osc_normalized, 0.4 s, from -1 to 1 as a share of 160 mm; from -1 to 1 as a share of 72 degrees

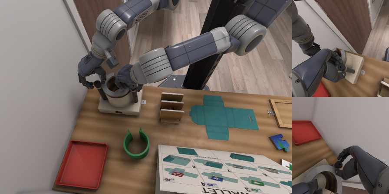R 616 -123 169, -1 1 -100, 90 -43 -1, 30, tips 15 25 124, 24 69 125, 7 70 125, -10 41 60, -22 40 55. L 520 -10 169, 0 0 -100, -7 100 0, 29, tips 15 -25 124, 21 -68 125, 4 -69 125, -13 -69 122, -27 -70 109. Base. Camera 704 263 640, -33 -37 -86, -72 69 -2

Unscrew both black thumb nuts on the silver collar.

[0.001, -0.004, 0.003, -0.003, -0.008, -0.215, 0.37, 0.000, 0.000, 0.000, 0.000, 0.000, 0.000, 0.000, 0.000, 0.000, 0.000, -0.002, 0.010, -0.003, -0.001, 0.007, 0.006, 0.003, -0.001, -0.004, 0.001, -0.208, 0.37, 0.000, 0.000, 0.000, 0.000, 0.000, 0.000, 0.000, 0.000, 0.000, 0.000, 0.000, 0.000, 0.000, 0.000, 0.000, 0.000, 0.000, 0.000]
